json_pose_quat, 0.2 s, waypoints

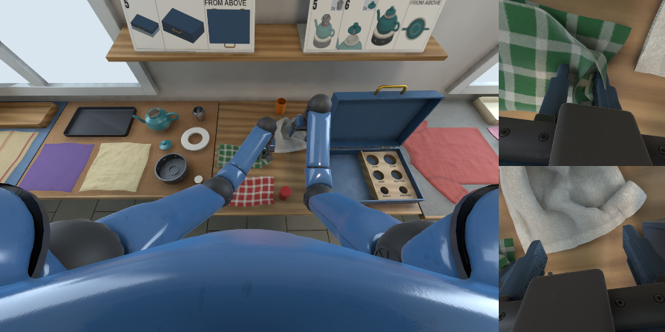R 607 -239 110, 21 0 -98, 0 -100 0, 90. L 544 -64 13, 0 1 -100, -1 -100 -1, 30. Base. Head 0 63. Camera 92 0 784, 46 0 -89, 0 -100 0
{"right": {"position": [0.607, -0.239, 0.110], "rotation": [0.002, -0.994, -0.001, -0.106], "gripper": 0.090}, "left": {"position": [0.544, -0.064, 0.013], "rotation": [0.004, -1.000, 0.003, 0.000], "gripper": 0.030}, "base": [0.000, 0.000, 0.000], "head": [0.002, 1.099]}

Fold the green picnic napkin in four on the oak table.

{"right": {"position": [0.608, -0.239, 0.109], "rotation": [0.002, -0.995, -0.002, -0.105]}, "left": {"position": [0.544, -0.060, 0.009], "rotation": [0.008, -1.000, 0.003, 0.000], "gripper": 0.024}}
